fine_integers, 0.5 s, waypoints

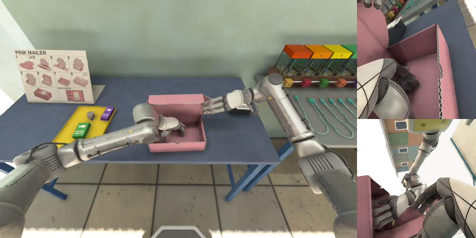R 611 -134 165, 27 81 -53, -69 54 48, 57, tips 12 12 134, 25 86 135, 7 86 136, -11 87 131. L 557 25 18, 0 0 -100, -51 86 0, 73, tips 12 -8 134, 25 -96 135, 7 -97 135, -11 -97 131. Base. Head 0 48. Camera 133 -2 629, 67 0 -74, 0 -100 0
61091,-13443,16482,-7477,22040,10311,5734,1226,1229,13442,2503,8565,13543,692,8601,13551,-1124,8650,13089,55736,2458,1788,-8339,30254,-36,7299,1155,-756,13378,2486,-9629,13524,668,-9719,13455,-1131,-9706,13113,0,0,0,3,8365

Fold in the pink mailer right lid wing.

59689,-8044,16882,-7499,22033,10407,5038,1404,1951,13367,2502,8574,13541,695,8597,13555,-1120,8666,13091,55736,2667,791,-8291,30254,55,7314,1099,-683,13401,2481,-9576,13535,657,-9614,13498,-1128,-9721,13113,-8,-16,-1,32,8360
